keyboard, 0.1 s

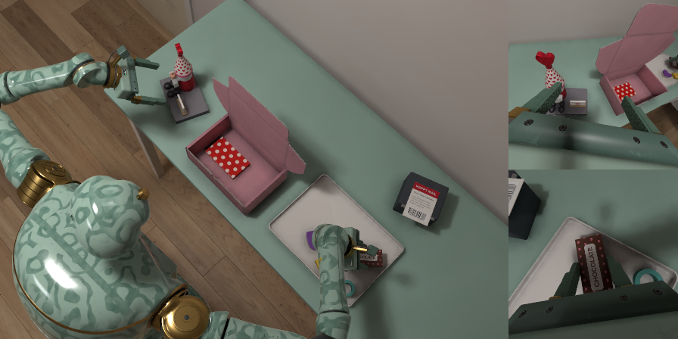R 323 1398 302, 57 82 -3, -6 0 -100, 50. L -264 1204 753, 80 58 18, 22 1 -98, 110. Base. Camera 1439, 1 93 38, 100 -1 0

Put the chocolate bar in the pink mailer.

R> a8 r6 w6 q4 x3
